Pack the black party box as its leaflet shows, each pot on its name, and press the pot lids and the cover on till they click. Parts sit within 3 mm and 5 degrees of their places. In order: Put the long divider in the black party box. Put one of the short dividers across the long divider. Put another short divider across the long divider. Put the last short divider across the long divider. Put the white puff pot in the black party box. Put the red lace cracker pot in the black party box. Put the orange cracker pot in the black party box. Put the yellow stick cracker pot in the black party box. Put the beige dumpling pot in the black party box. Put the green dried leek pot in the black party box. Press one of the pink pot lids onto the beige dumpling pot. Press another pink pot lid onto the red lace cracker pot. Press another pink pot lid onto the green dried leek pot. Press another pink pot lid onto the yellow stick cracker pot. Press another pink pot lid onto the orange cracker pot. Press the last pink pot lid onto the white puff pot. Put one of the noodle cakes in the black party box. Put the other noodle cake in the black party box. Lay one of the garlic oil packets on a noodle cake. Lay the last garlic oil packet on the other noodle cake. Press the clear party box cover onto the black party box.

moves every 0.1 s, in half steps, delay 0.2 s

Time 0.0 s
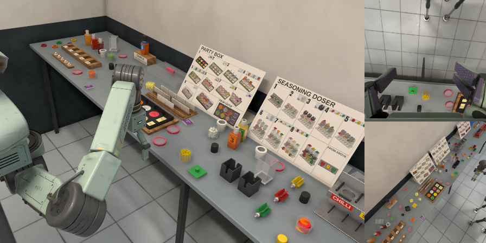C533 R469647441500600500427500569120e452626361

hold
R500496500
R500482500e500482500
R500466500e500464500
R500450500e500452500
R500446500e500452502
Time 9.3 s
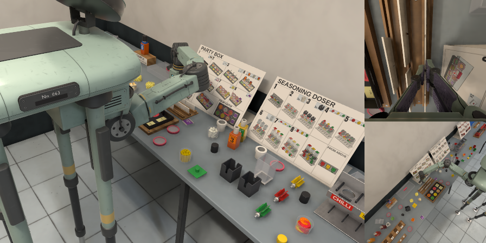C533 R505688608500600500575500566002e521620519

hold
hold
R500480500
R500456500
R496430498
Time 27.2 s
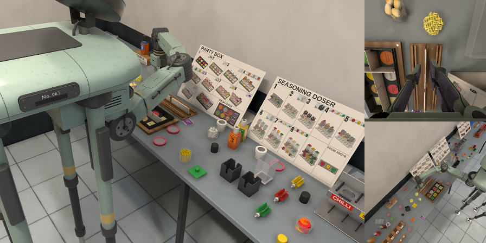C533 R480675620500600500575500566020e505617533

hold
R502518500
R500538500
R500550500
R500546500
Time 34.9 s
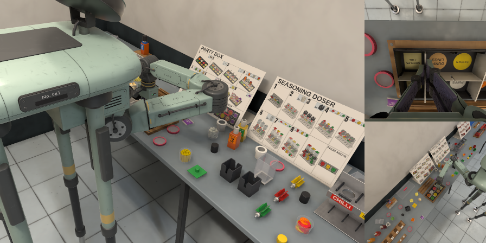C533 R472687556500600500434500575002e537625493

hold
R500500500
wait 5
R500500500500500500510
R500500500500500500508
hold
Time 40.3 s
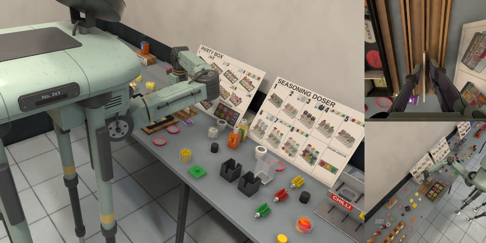C533 R505688593500600500575500566020e530621506

hold
R500500500500500500480
hold
hold
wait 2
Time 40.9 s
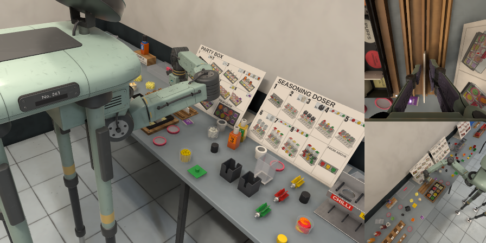C533 R505688593500600500575500566017e530621506

hold
hold
hold
hold
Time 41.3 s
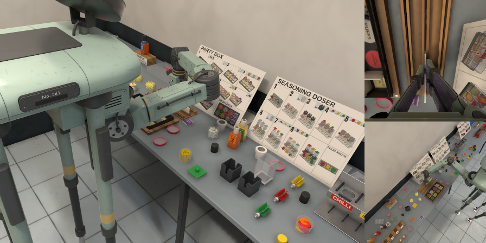C533 R505688593500600500575500566002e530621506

hold
R500478500
R498452500
R496428498500498498500
R491420493500494498500
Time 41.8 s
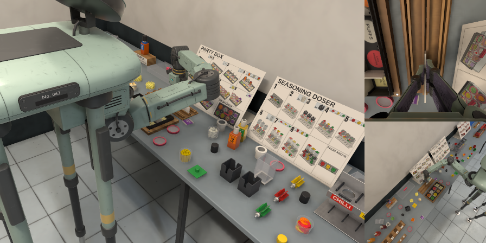C533 R505685593500600500575500566002e530620506

R475436488500482500500
R462462480500470500500
R456482476498464500500
R458488476498462500500
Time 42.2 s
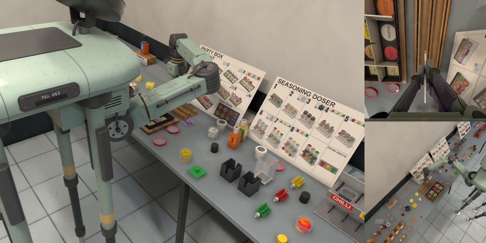C533 R502671591500600501569499572002e529613504

R460494478498462502500
R462496480500462502500
R462498480500462500500
R464498481500462500500
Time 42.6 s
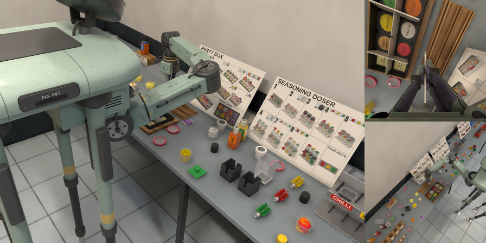C533 R493669586500600500547500588002e529611503

R465498483498464500500
R465498483498464502500
R466500481500462502500
R466500481500462500500
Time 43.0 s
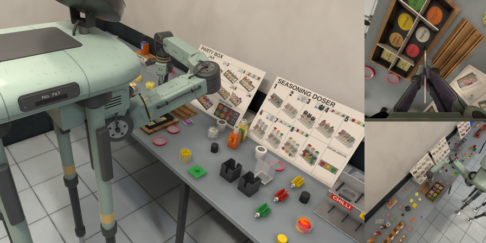C533 R485668582501600500522500598002e529612503

R468500481500462500500
R465500483500462500500
R465502483500464500500
R465502483498464500500
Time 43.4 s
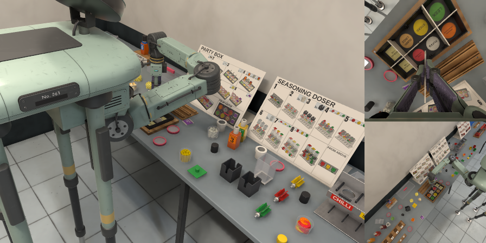C533 R478668578500600500494500600002e529613503

R464504481498462502500
R464506481500462502500
R462508478500464500500
R460512478500464500500
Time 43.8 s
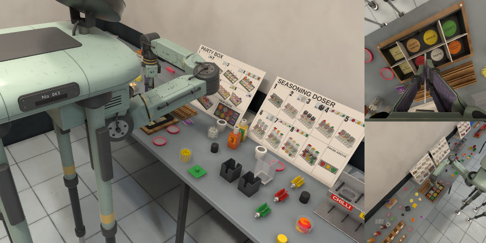C533 R471669574500600500468500595002e529614505

R462518480500464500500
R465524483500466500500
R477526488500476500500
R485524493500482502500
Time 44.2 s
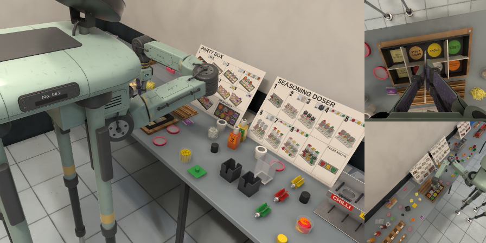C533 R463672570500600500444500583002e528616507

R494518497500490502500
R498510498500494500500
R500504498
hold
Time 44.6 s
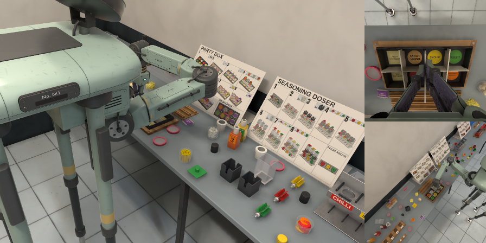C533 R460676569499600500435499576002e528619509

hold
hold
R500504500
R500510500
R500512500500498500500
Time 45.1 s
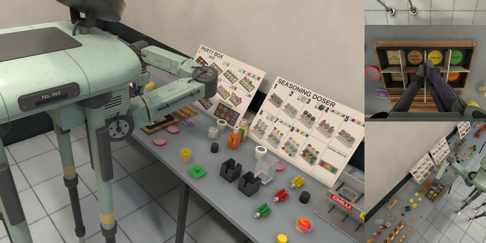C533 R460676568500600500434500576002e528619509

R500512502
R500510502
R500510500
R500510500
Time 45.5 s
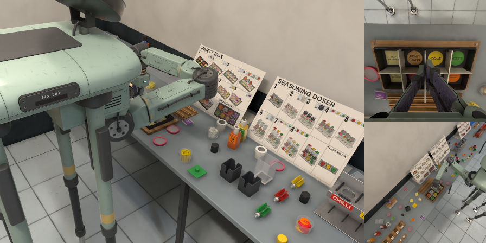C533 R460679569500600500434500575002e528620509

R500512500
R500512500
R500512498
R500510500
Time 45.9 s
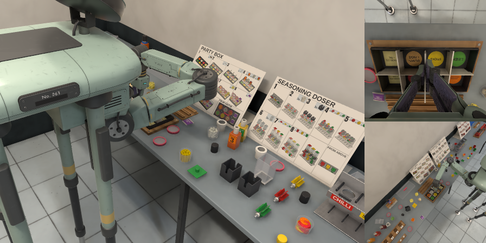C533 R460681569500600500434500575002e528621509

R500512500
R500512500
R500510500
R500510500
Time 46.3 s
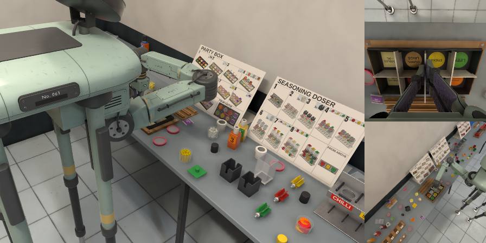C533 R460684569500600500434500575002e529622509

R500512500
R500512500
R500510500
R500510500
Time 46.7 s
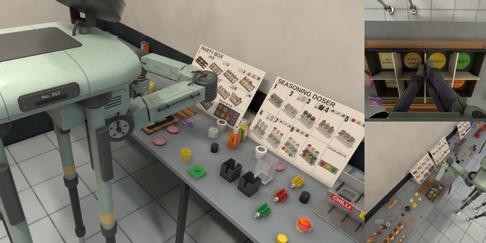C533 R460686569500600500434500575002e529624509

R500510500
R500508500
hold
hold
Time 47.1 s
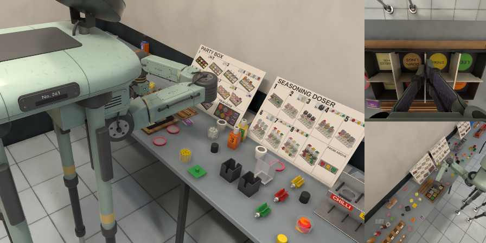C533 R460688569500600500434500575002e529625509

R500502500500500500510
R500500500500500500508
hold
hold
hold
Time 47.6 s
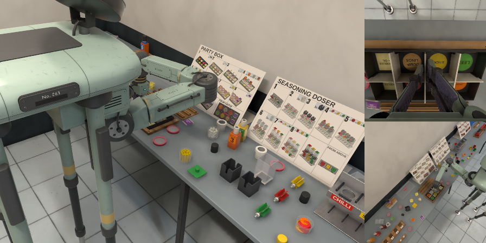C533 R460688569500600500434500575013e529625509

hold
hold
R500476498
R504452496
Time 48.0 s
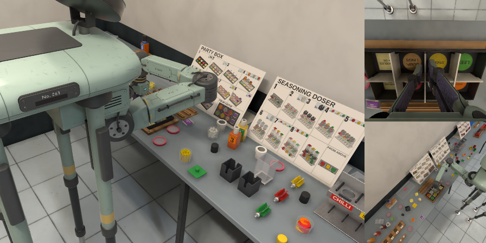C533 R460688569500600500434500575014e529625509

R527438490
R554444479498502500540e522480452
R581462467498504500540e532494431
R598482461500504500540
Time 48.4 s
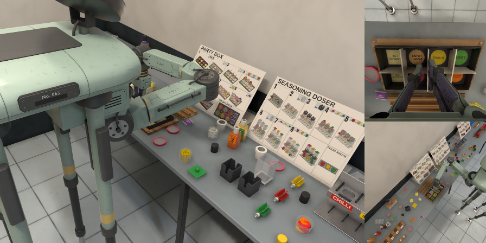C533 R464678567500600500434500575014e530621507

R606496457500502500540
R606500457498502500537
R604502457498504498500
R606502457
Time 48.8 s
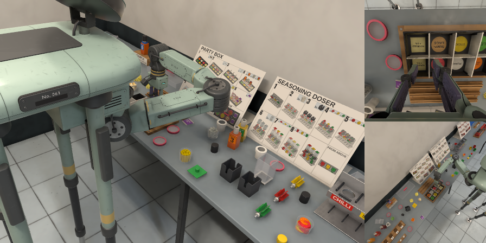C533 R484675559499600500436499577038e537621489

R608502456500504498500
R608502458500504500500
R608502458500504500500
R606500457498504500500
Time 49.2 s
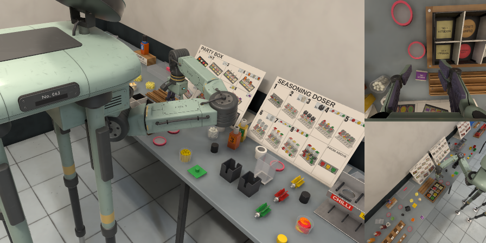C533 R506675550500600500438500578063e541623470

R606500455498504498500
R604502457
R600502461500502498500
R590500464
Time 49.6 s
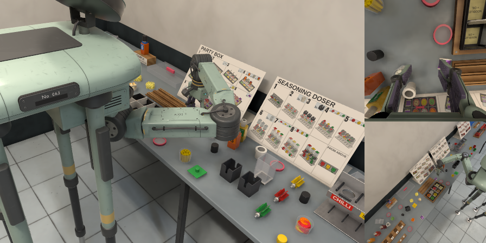C533 R529675541500600500440500580063e542626454

R569500472500502498500
R550500480
R525500492
R508500497
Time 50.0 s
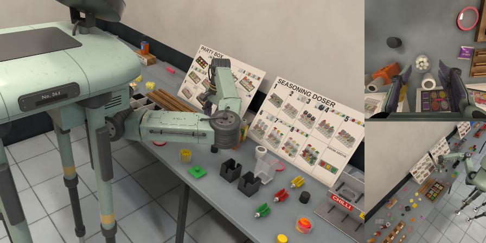C533 R546675534500600500441500581063e540627445

hold
hold
R500514502
R500528502
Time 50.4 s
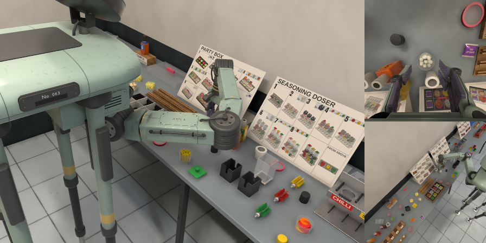C533 R548675534500600500441500581063e540627444

R498536502
R498536500
R498532500
R500526500
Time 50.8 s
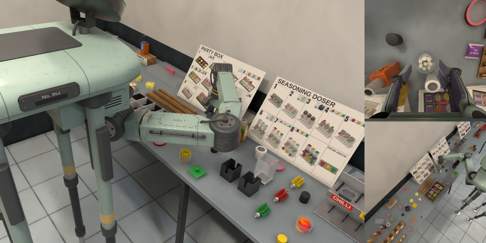C533 R548681534500600500441500581063e540629444

R500514500
hold
R500500500
hold
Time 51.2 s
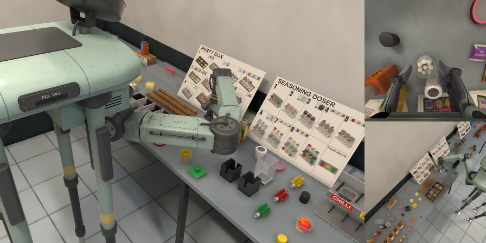C533 R547685534500600500441500581063e541632444

R500500500500502502485
hold
R500500500500500500500
hold
hold
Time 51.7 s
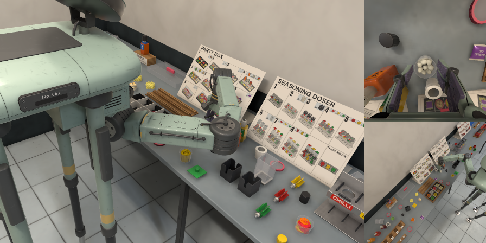C533 R547685534500600500441500581052e541632444

hold
R500478500
R500452500
R498424502e499470508
R489414507e497446514
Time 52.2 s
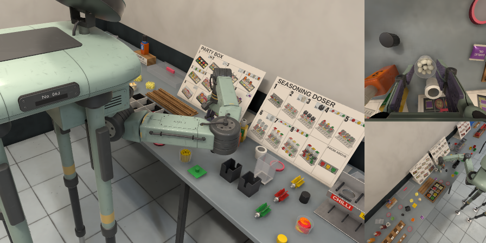C533 R547684534500600500441500581050e540631444

R461426527e494424526
R430450546
R408476558
R406492560
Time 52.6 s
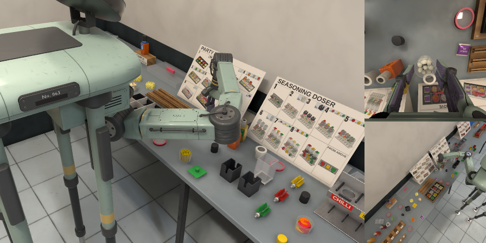C533 R544668536500600500441500581050e540620446

R406498562
R408498560
R406498560
R406498560
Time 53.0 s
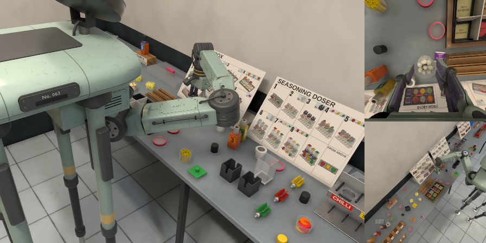C533 R525665548500600500441500581050e540615460

R406498560
R406498560
R404498562
R406498562
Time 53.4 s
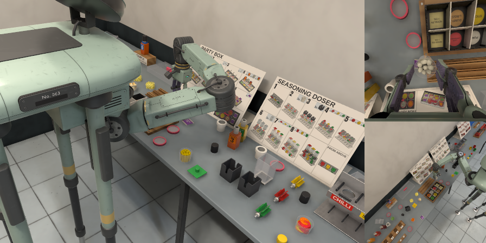C533 R505665561500600500441501581050e538612477

R406500560e467506593
R406504560
R411512556
R421518551
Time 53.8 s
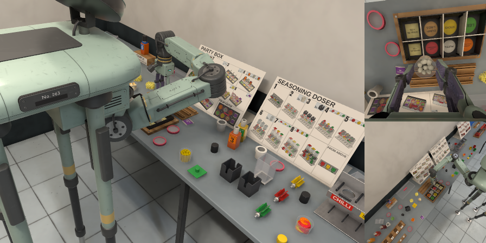C533 R486664573500600500441501581050e532611497

R442522537
R464526523
R483520511
R491514505
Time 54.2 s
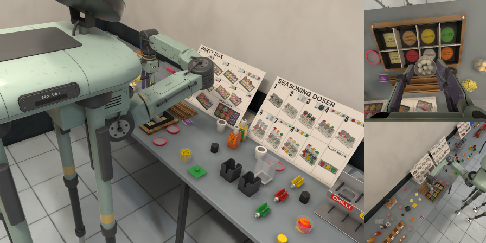C533 R469668584500600499441501581050e524612513

R498508502
hold
hold
hold
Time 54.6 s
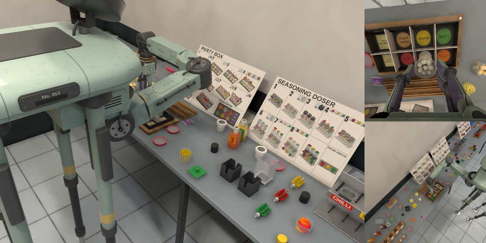C533 R466671585500600500441500581050e523614515

R500518500
R500538500
R500548500
R500546500
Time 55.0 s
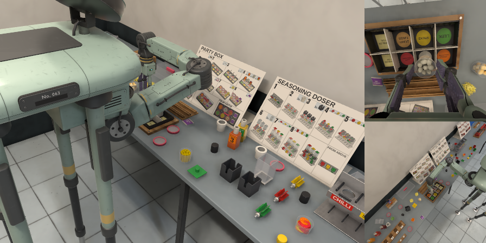C533 R467672585500600500441500581050e523614515

R498534500
R500524500
R500514500
R500510500
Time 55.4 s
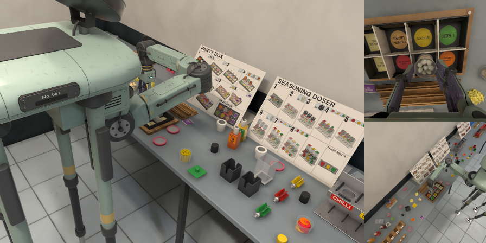C533 R466682585500600500441500581050e524619515

R500506500
hold
hold
hold
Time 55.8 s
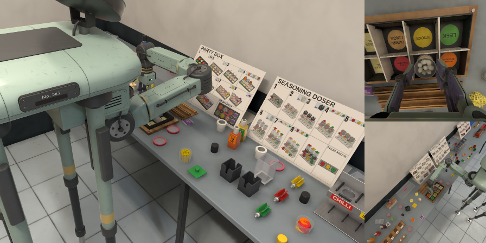C533 R466684585500600500441500581050e524620516

R500500500500500500505
hold
hold
hold
hold
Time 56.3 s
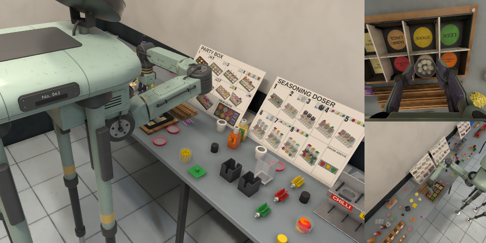C533 R466684585500600500441500581055e524620515

hold
R502478496
R507456489500502500507
R524450462500506500500
R542464434500510500500
